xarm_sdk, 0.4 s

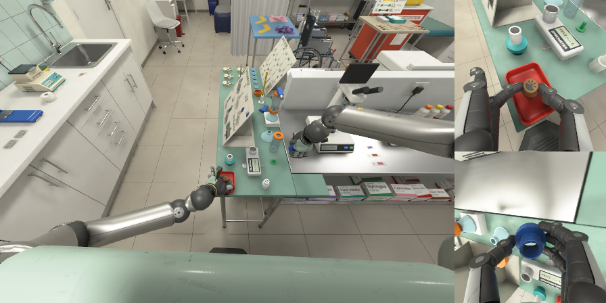R 631 -311 122, 39 -4 -92, -92 -13 -38, 45, tips 0 -31 145, 23 22 146, 0 31 147, -23 21 145. L 480 27 52, 66 -33 -68, -44 -90 1, 20, tips 0 20 145, 23 -83 144, 0 -17 146, -23 -83 144. Base. Camera 128 2 760, 59 2 -81, 4 -100 0
right.set_servo_cartesian([630.5, -310.8, 122.3, -157.7, -5.2, -84.0])
right.set_gripper_position(301)
right.move_thumb(0.0, -31.3, 144.8)
right.move_index(23.0, 21.8, 145.7)
right.move_middle(0.0, 31.0, 146.7)
right.move_ring(-23.0, 21.5, 145.4)
left.set_servo_cartesian([479.7, 26.6, 51.5, 179.6, -47.5, -25.6])
left.set_gripper_position(132)
left.move_thumb(0.0, 20.0, 144.7)
left.move_index(23.0, -83.3, 143.5)
left.move_middle(0.0, -17.3, 146.1)
left.move_ring(-23.0, -83.3, 143.5)
base.move(0.0, 0.0, 0.0)

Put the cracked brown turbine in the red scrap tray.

right.set_servo_cartesian([630.9, -310.9, 121.9, -157.7, -5.2, -84.0])
right.set_gripper_position(204)
right.move_thumb(0.0, -9.2, 138.0)
right.move_index(23.0, 13.6, 143.3)
right.move_middle(0.0, 15.0, 142.9)
right.move_ring(-23.0, 15.4, 143.7)
left.set_servo_cartesian([478.5, 27.3, 51.8, 179.6, -47.5, -24.5])
left.set_gripper_position(34)
left.move_thumb(0.0, 18.5, 144.2)
left.move_index(23.0, -84.0, 142.9)
left.move_middle(0.0, -14.3, 145.6)
left.move_ring(-23.0, -84.0, 142.9)
base.move(0.0, 0.1, 0.0)
